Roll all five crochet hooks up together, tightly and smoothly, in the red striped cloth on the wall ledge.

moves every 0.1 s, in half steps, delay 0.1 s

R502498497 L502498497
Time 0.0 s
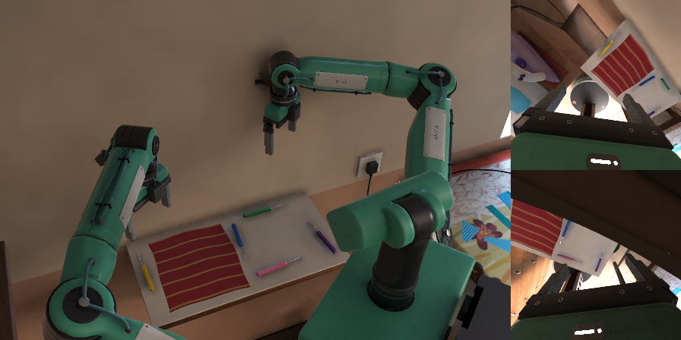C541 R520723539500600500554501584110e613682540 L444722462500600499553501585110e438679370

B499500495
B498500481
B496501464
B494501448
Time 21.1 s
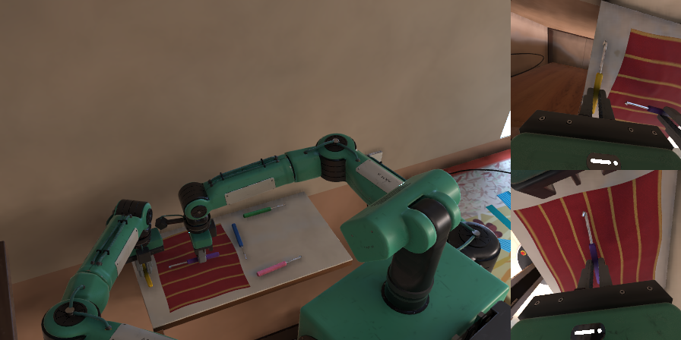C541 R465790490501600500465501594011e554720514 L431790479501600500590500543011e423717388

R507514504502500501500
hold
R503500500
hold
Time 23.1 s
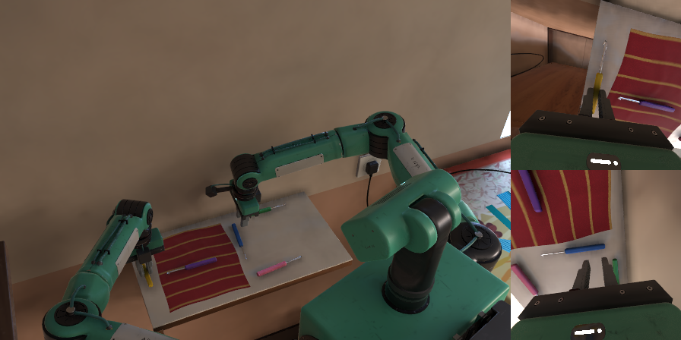C541 R498783528493598517463481591023e593711532 L431790479501600500590500543011e423717388

R560514569507498504500
R530524539
R508522515503500500500
R499512502
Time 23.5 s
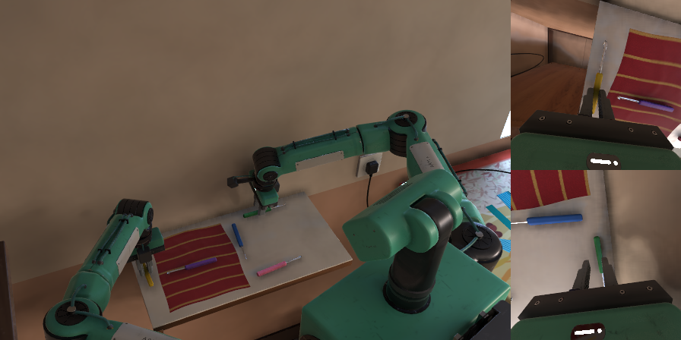C541 R506787539491597521463477590023e602713534 L432790479500600500590500543011e423717388

R500502497
hold
hold
hold
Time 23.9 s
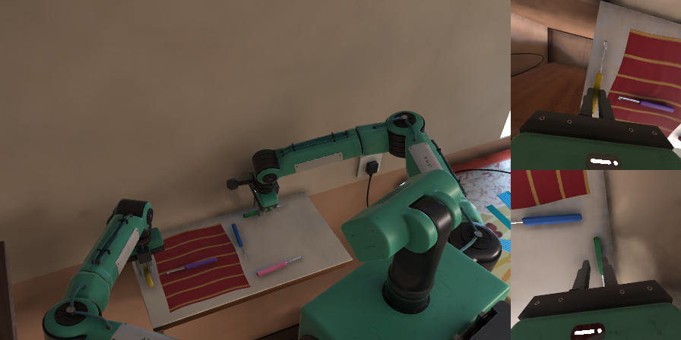C541 R506788538491597521463477590023e602714534 L432790479500600500590500543011e423717388

R502498504503502503497
R504496508507502504497
R505496510507502504500
R504496508507502504500
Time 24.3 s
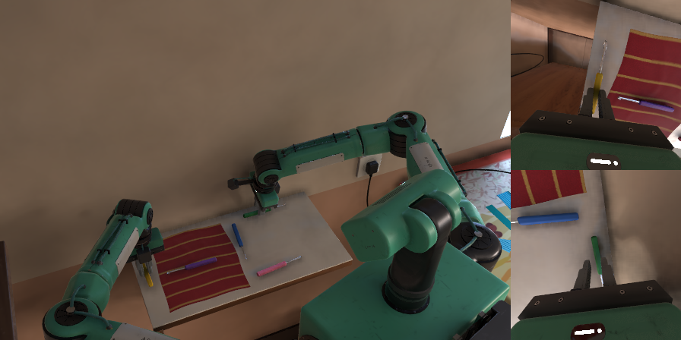C541 R507788540490596525464473590020e603713534 L432790479500600500590500543011e423717388

R503498505505502504500
hold
hold
hold
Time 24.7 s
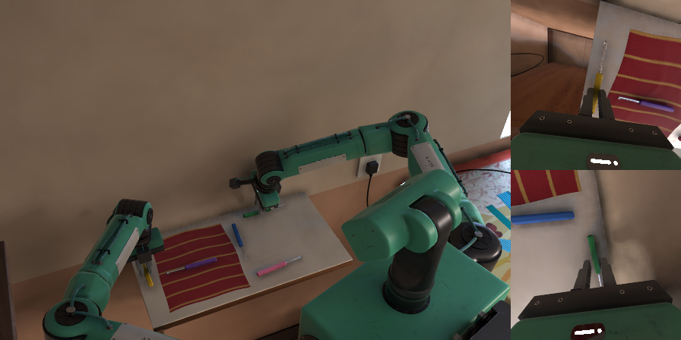C541 R507788541489596527466471589020e604713534 L432790479500600500590500543011e423717388

hold
hold
R503500497
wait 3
R502502501
R500512503
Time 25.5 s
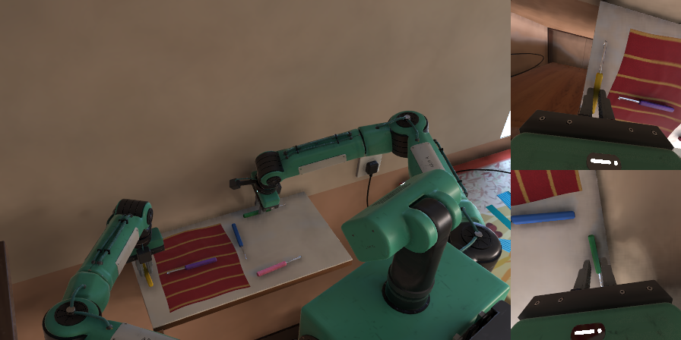C541 R507788541489596527466471589020e604714534 L432790479500600500590500543011e423717388

R499522504
R498526506
R498520506
R500510503
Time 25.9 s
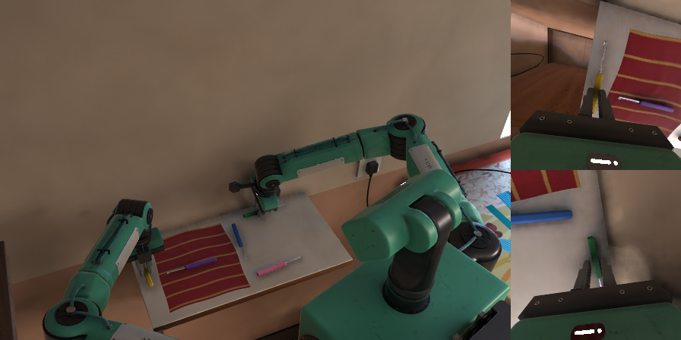C541 R507793542489596527466471589020e603716534 L432790479500600500590500543011e423717388

R502504501
hold
hold
R502504501500502500488
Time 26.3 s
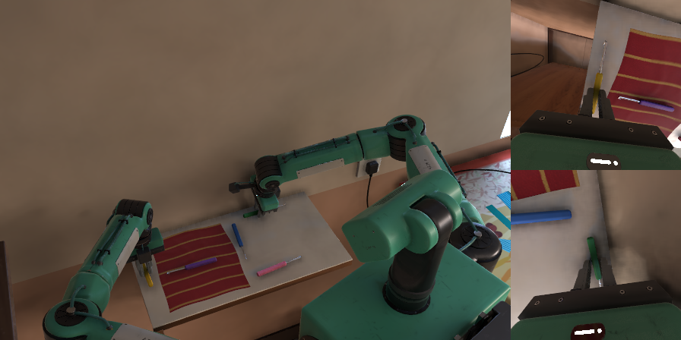C541 R507793542489596527466471589020e603716534 L432790479500600500590500543011e423717388

hold
hold
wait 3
R503500497
R504492495
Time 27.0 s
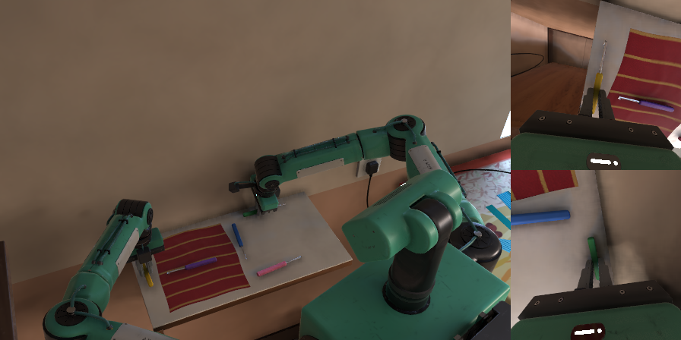C541 R506793542489596527466471590011e603716534 L432790479500600500590500543011e423717388

R504482493
R504474493
R504478493
hold
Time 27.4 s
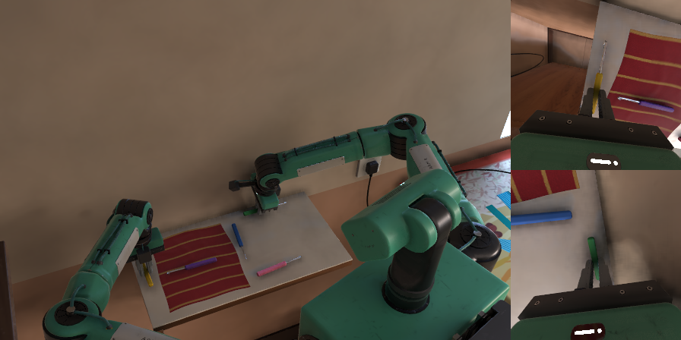C541 R507790541489596527466471590011e604715534 L432790479500600500590500543011e423717388

hold
hold
R502484494
R500472487
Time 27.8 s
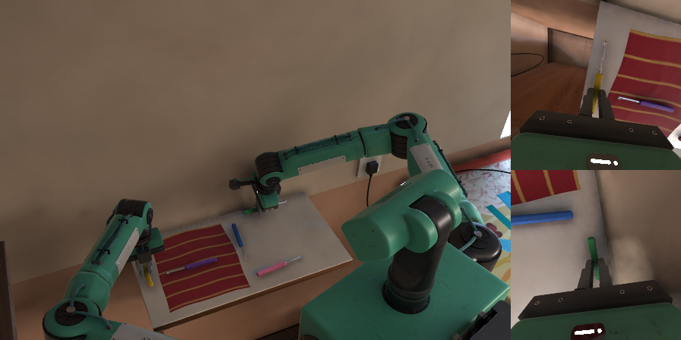C541 R507789541489596527466471590011e604714534 L431790479501600500590500543011e423717388

R481470460
R457478433e447488492
R436486412e421488485
R426494401
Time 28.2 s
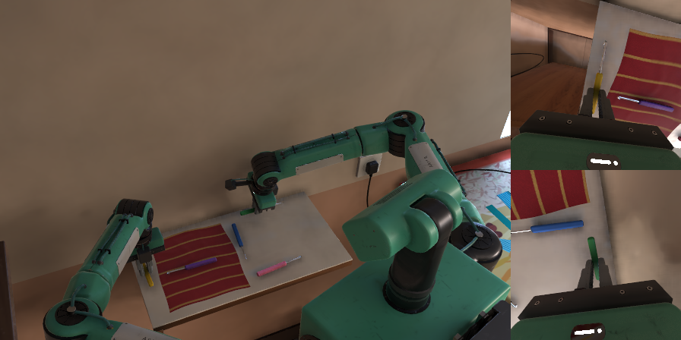C541 R501784532489596527467471590011e595711533 L432790479500600500590500543011e423717388

R422498397
R423500399502500501500
R423498396e394504458
R425498397e397504452
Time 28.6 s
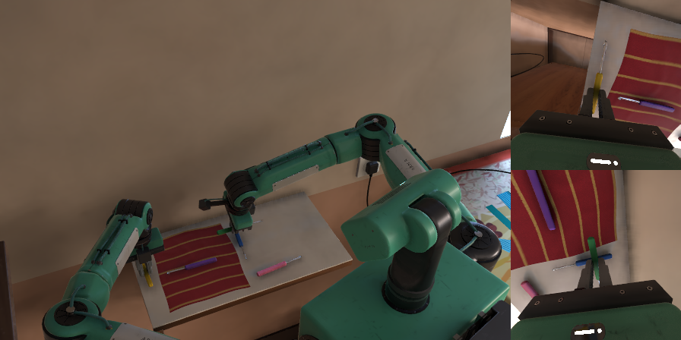C541 R485784510489596527467470589011e574712526 L431790479501600500590500543011e423717388

R423498399e397506445
R428504405e409510444
R440520428499500502500
R458534457
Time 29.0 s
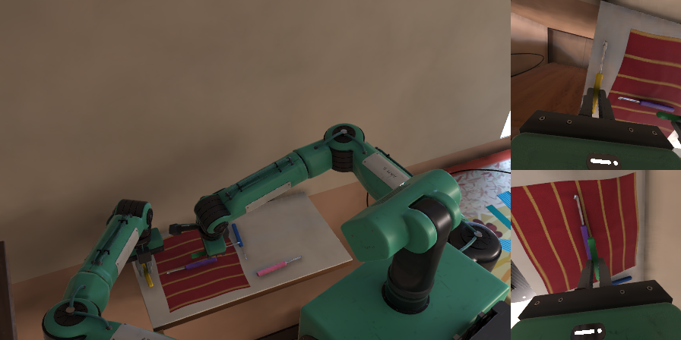C541 R469785490489596527467470589011e555714515 L431790479501600500590500543011e423717388

R478534486
R492526504
R501512508
hold
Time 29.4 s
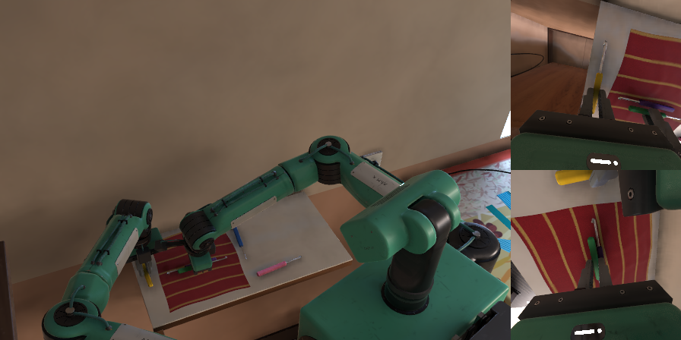C541 R464791487489596527467471590011e552718512 L431790479501600500590500543011e423717388

hold
hold
hold
hold
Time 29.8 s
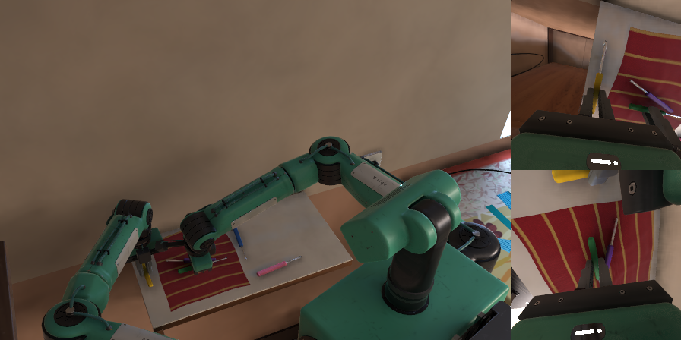C541 R464791487489596527467471590011e552718513 L431790479501600500590500543011e423717388

R503500503
hold
hold
hold
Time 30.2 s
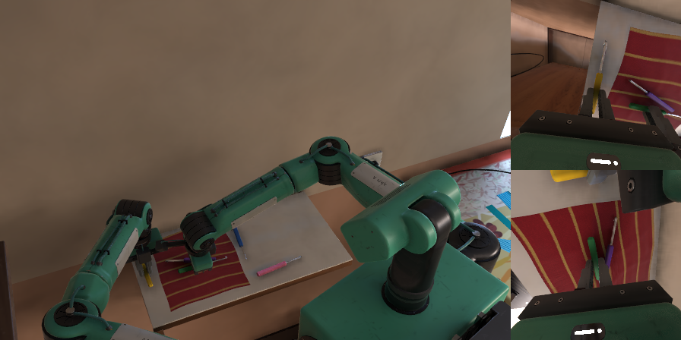C541 R464792488489596527467471590011e552718513 L431790479501600500590500543011e423717388

R503496500500500500515
hold
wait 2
R504496498
R505484494
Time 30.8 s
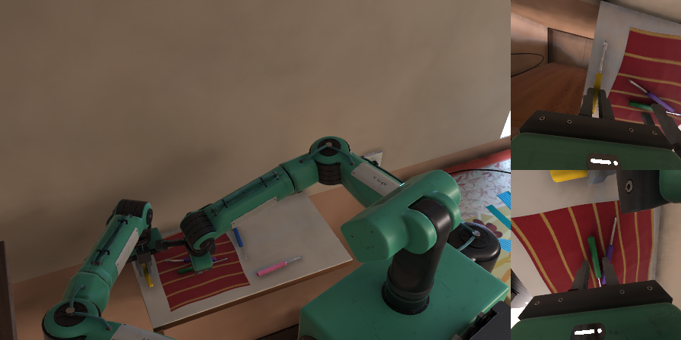C541 R464791488489596527467471590026e552718513 L431790479501600500590500543011e423717388

R512468489
R540458487496500499500
R573456488490496497500
R608472497485494493500e577486552
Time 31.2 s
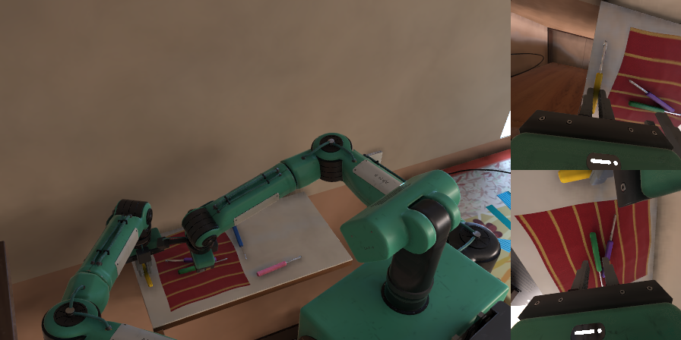C541 R469785485489596525466473590026e558714517 L431790479501600500590500543011e423717388

R630490505482492490500e597494559
R643498508478492489500e613506559
R644502506478492489500e622510554
R637506506478492489500
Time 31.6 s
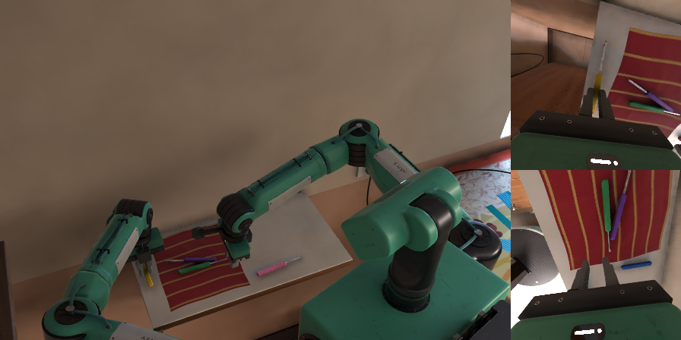C541 R495783486494599512460487591026e581714529 L431790479501600500590500543011e423717388

R620510504481492489500
R578518503488496492500
R537526500495498496500
R511520499
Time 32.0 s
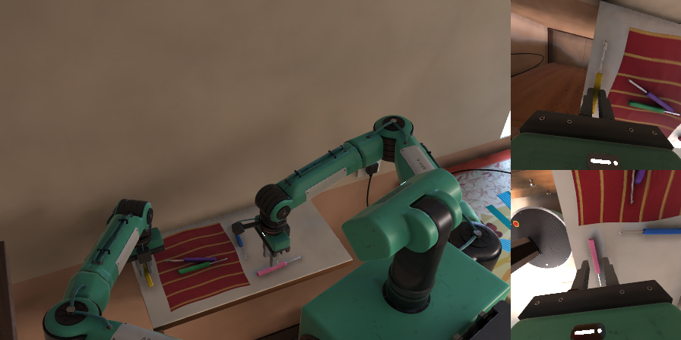C541 R516786488499600501456499590026e596717533 L432790479500600500590500543011e423717388

hold
hold
hold
hold
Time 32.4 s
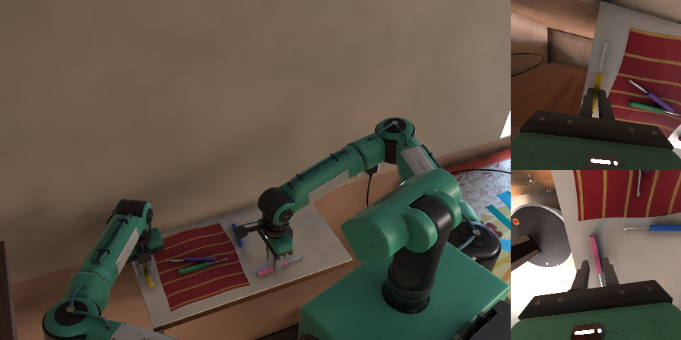C541 R516788488500600501455499589026e596718533 L432790479501600500590500543011e423717388

hold
R500498497
hold
hold
hold
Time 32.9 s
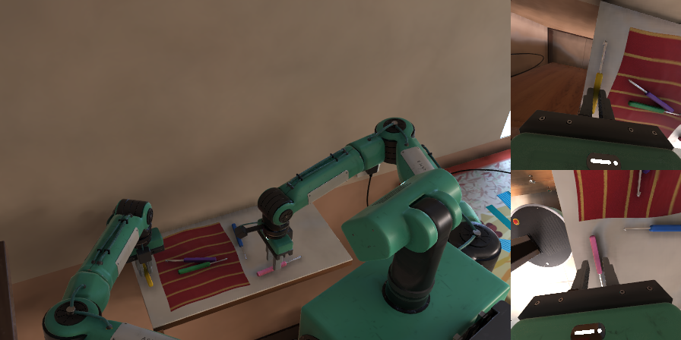C541 R516788487500600501455499589026e596718533 L431790479501600500590500543011e423717388

R503510500
R502520501
R502526501
R502522501
R503514500
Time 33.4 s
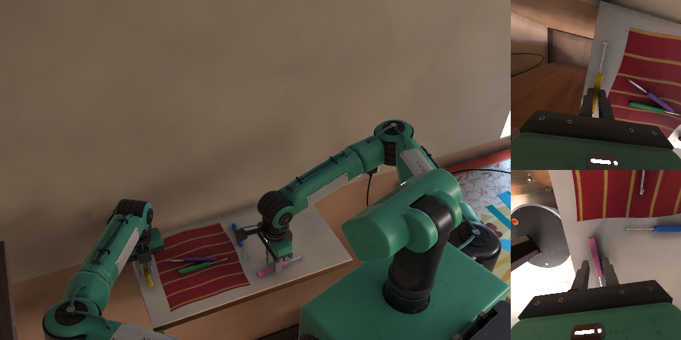C541 R516792488500600501455499589026e596721533 L431790479501600500590500543011e423717388

hold
hold
hold
R501498498500500500483
hold
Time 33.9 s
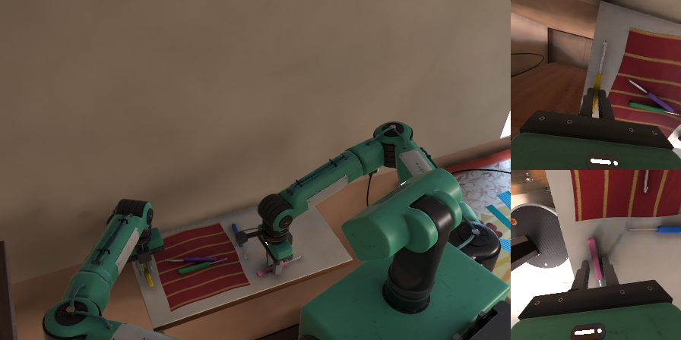C541 R516793488500600501455499589026e596721533 L432790479501600500590500543011e423717388

hold
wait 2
R501498498500500500497
R501492498
R503478500
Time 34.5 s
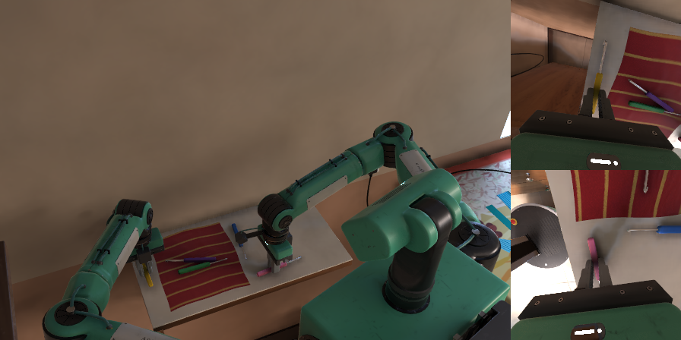C541 R516793488500600501455499589011e596721533 L431790479501600500590500543011e423717388

R490464499e490476499
R469452497500502500500
R436456493500504500500
R403474488500506500500
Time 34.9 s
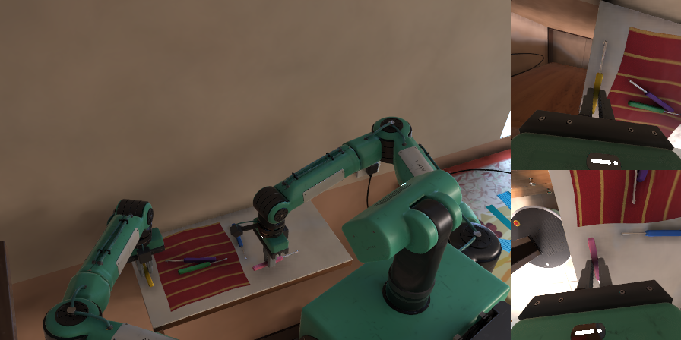C541 R509784487500600500457500590011e590716532 L432790479500600500590500543011e423717388

R385494487500508500500
R378500486500508500500
R378500489502508501500e395504451
R380498487500508503500e397502445
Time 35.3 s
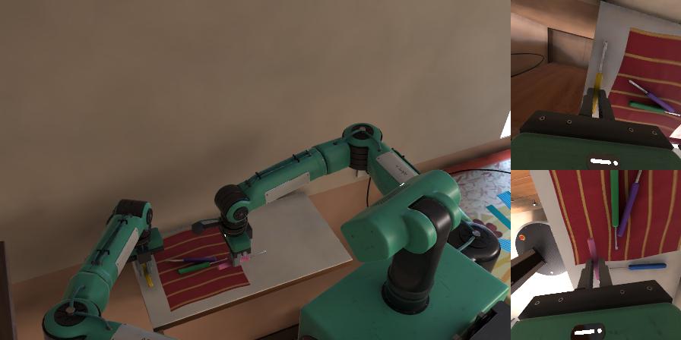C541 R484784485501600500462500592011e568717523 L431790479501600500590500543011e423717388

R394508489500508503500
R421526491
R452534498
R481530504
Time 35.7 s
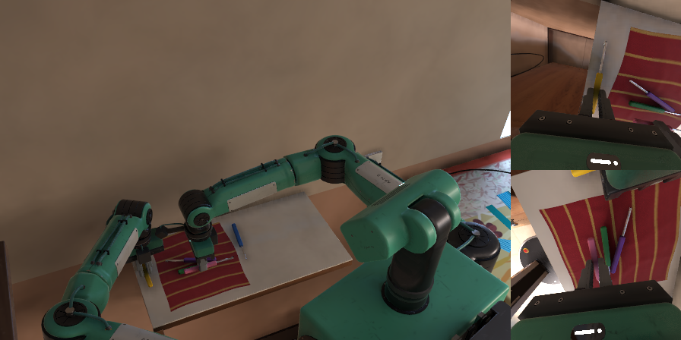C541 R466788483501600500465500594011e554720514 L431790479501600500590500543011e423717388

R496518507
R503508503
hold
hold
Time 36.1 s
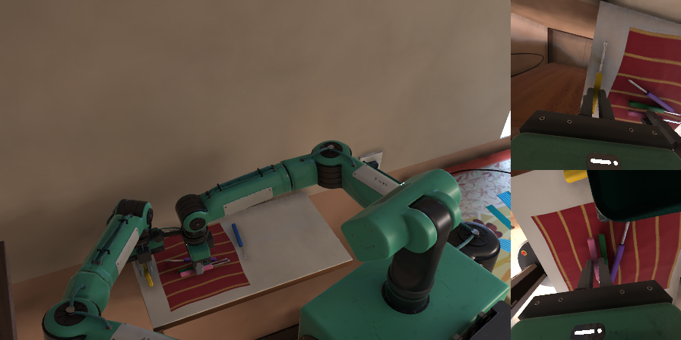C541 R466791484500600500465500594011e553722513 L431790479501600500590500543011e423717388

hold
R500498506
R499498510
hold
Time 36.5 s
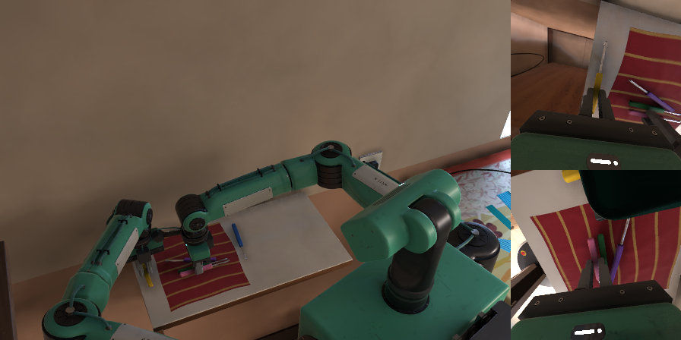C541 R465791485500600500465500594011e553722513 L431790479501600500590500543011e423717388

hold
hold
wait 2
R502498501500502500515
hold
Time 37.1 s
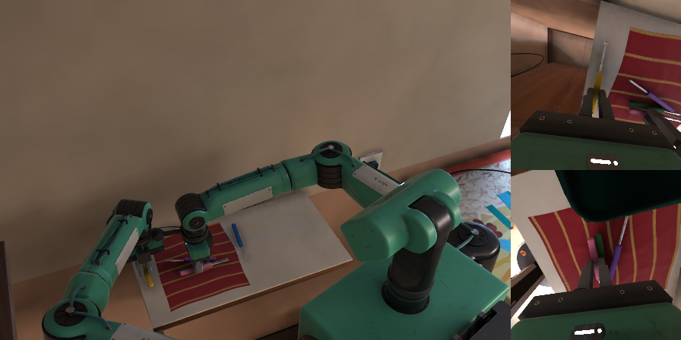C541 R465791485500600500465500594012e553722513 L431790479501600500590500543011e423717388

hold
hold
R504488498
R504474498
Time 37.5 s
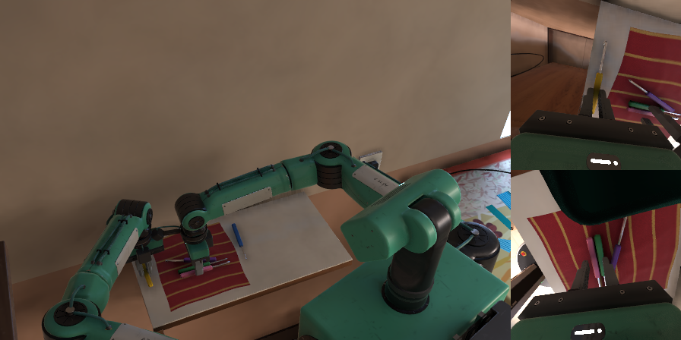C541 R465790485500600500466500594026e553722513 L431790479501600500590500543011e423717388

R511464509500514500500 L503488500
R523462525500538500500e520476517 L503472500
R539470541502564501500 L516462503500516500500e504482508
R553482555500586503500 L535464508502546501500
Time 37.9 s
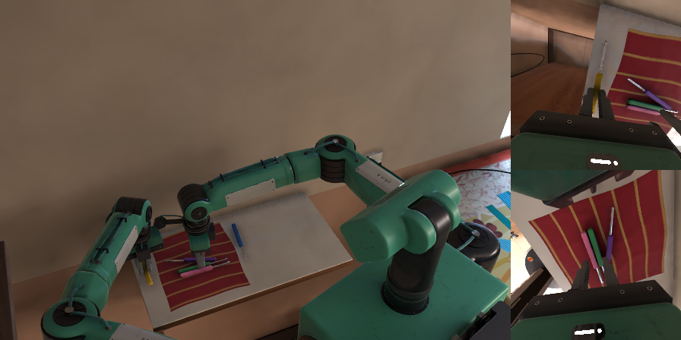C541 R469783490500600501490499600026e558717517 L432786479501600500592499539011e423715388

R559494563499600502500 L554476514502576501500
R559498566499604502500e561496536 L568488518500596500500e511502533
R559500563500604500500e559496532 L574496521500604500500e515500541
R558498562500604500500e559496529 L575498519502608501500e516500543
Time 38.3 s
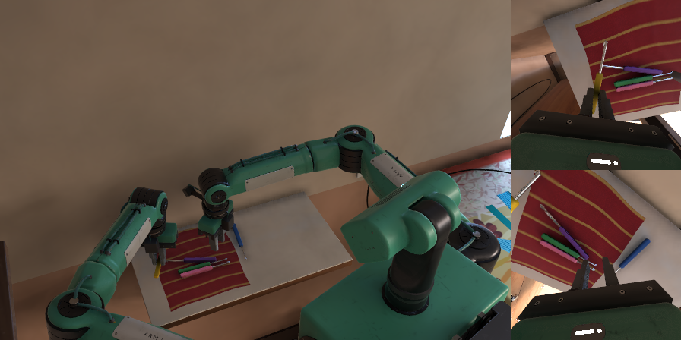C541 R481783503499600501560500580026e572716525 L445783483501600500597499476011e425714393

R554502556500596500500e552502523 L572500517502606501500e516508540
R547504550500588500500e545504517 L570500517502608501500e518506541
R536512535500564500500e534508513 L562510516500596500500e517512538
R520522520500530500500e518514507 L554522514500574500500e516518534
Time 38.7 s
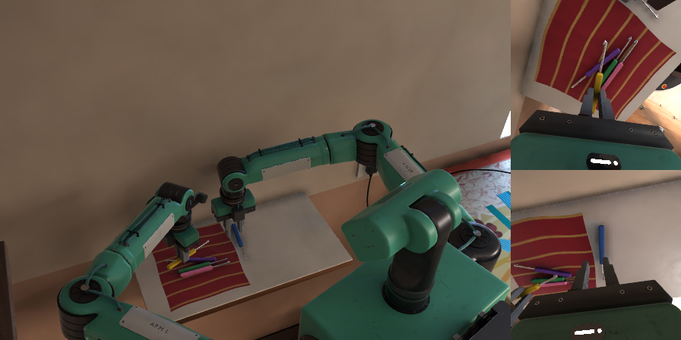C541 R490784514500600500595500531026e582717529 L459784487501600500555500416011e428714400

R508522506e504514501 L539534510500550500500e514520527
R503512500e497508500 L519538503
L503530500
L500514497
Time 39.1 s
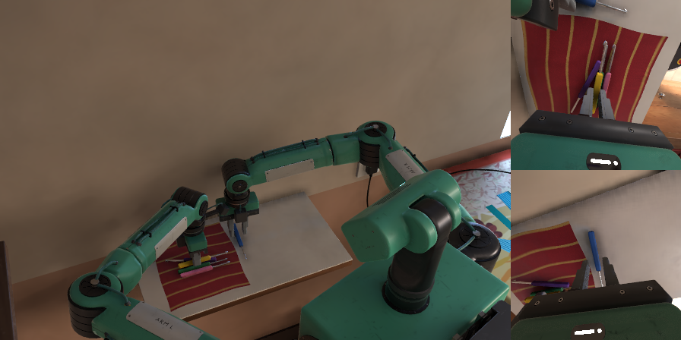C541 R491788515500600500596500528026e583718530 L464791488501600499535499406011e430719403

R501498498
hold
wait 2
L501498498500502500515
hold
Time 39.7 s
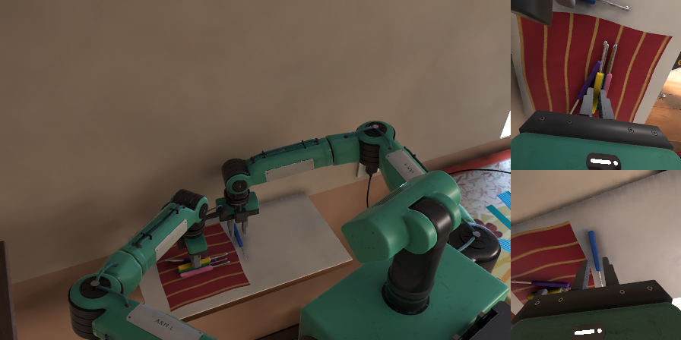C541 R491788515500600500596500528026e583718530 L464791488501600500535499406011e430719403

hold
hold
R501500498 L501496498
R502508501 L501482498
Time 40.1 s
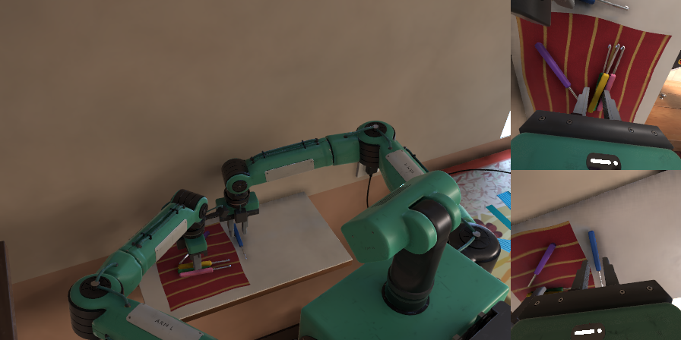C541 R491788515500600500596500528026e583718530 L464791488501600500535499406026e430719403

R502518504 L498466496
R502524507500502500500 L484454479
R503524505 L467452462e479476456
R503512503 L448466443e474480441
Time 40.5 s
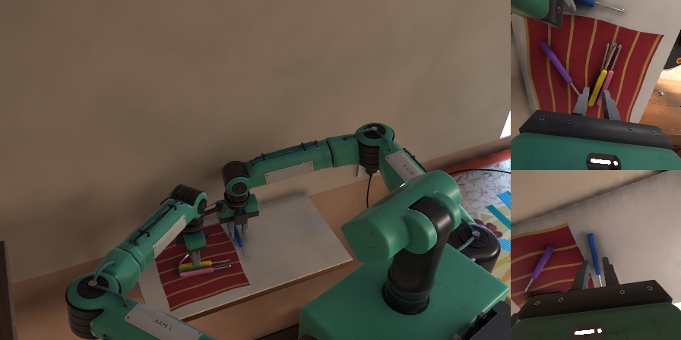C541 R491792516500600500596500527026e583721530 L461784486501600500535500406026e427715398

R502502501 L439484430e471490429
L434496426e472500421
L434496426e477502422
L436496427e481500424
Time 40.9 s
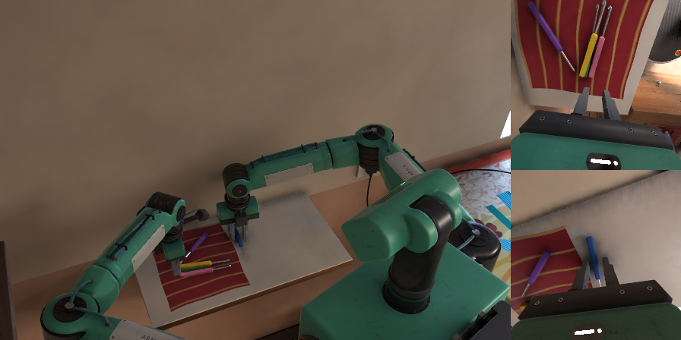C541 R492793517500600500596500527026e583721530 L448781472501600500535500406026e421713381

L442496432
L453496447
L469496466
L486498483
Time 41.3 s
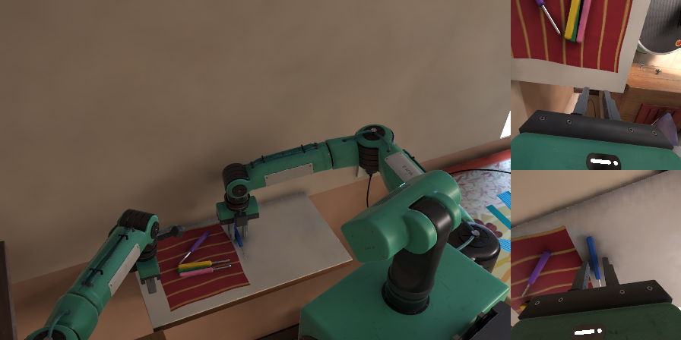C541 R491793516500600500596500527026e583721530 L437781459501600500534500406026e419713368

hold
hold
hold
L501498498
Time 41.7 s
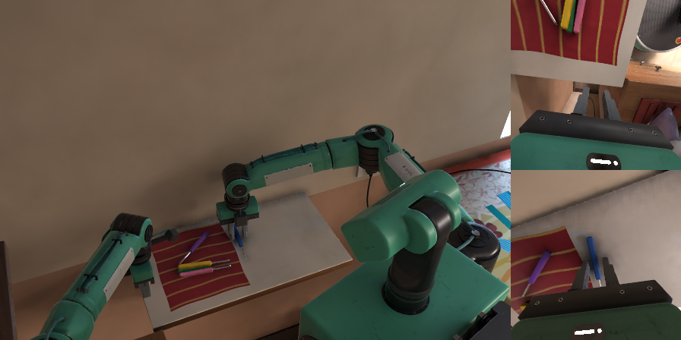C541 R491793517500600500596500527026e583721530 L436781458501600500535499406026e419713367

R503498500500500500483
hold
hold
hold
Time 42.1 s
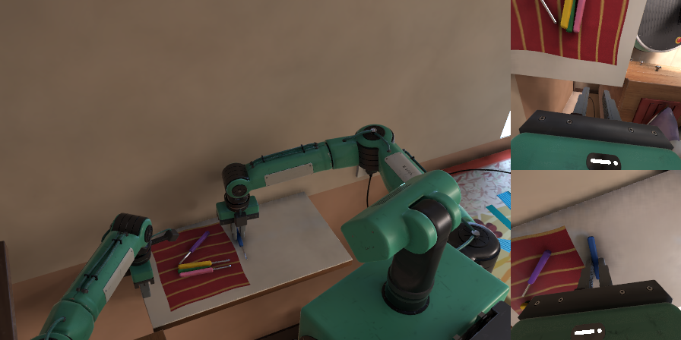C541 R492793517500600500596500527011e583721530 L436781458501600500535499406026e419713367

hold
R501498498499500502497
R501490498
R501478498
R498460493502496501500
R490442484503490500500
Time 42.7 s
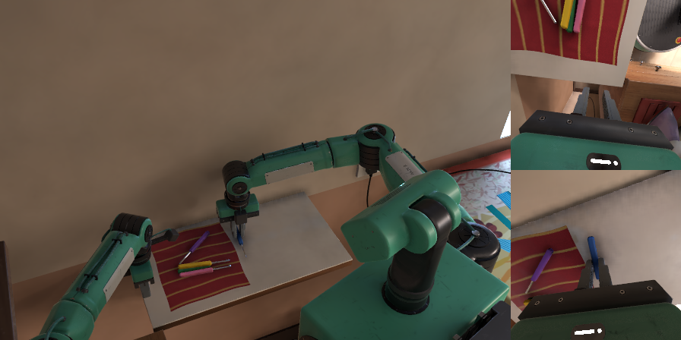C541 R491789516500600500596500528011e583719530 L436781458501600499535499406026e419713367

R478444471500468500500
R468466457498434499500e460488485
R457486448501410498500e446494478
R450494442501402498500e440500472
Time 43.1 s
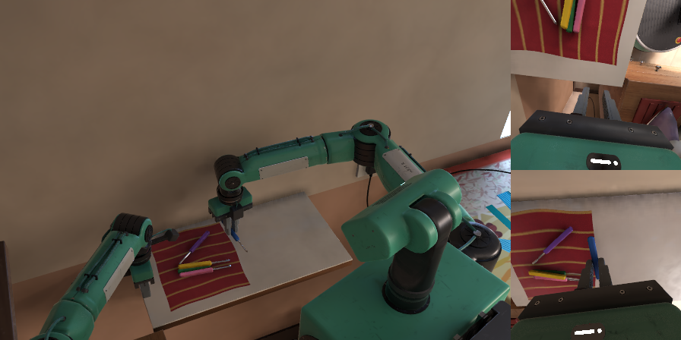C541 R485781508500600500577500564011e576715527 L436781458501600500535499406026e419713367

R446498434500398500500e435508469
R446498434500398500500e433504464 L503496500502500501500
R448498438500400500500
R451500440500400500500
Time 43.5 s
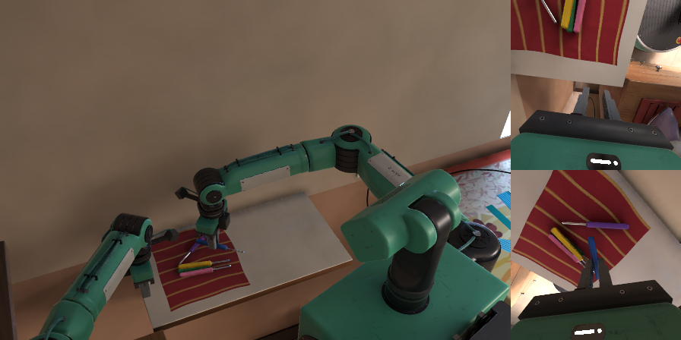C541 R473781495500600500513500599011e562716520 L436781458500600500535500406026e419714367

R459508447500414500500
R470522459500440500500
R480528478500466500500
R491528495e486512488
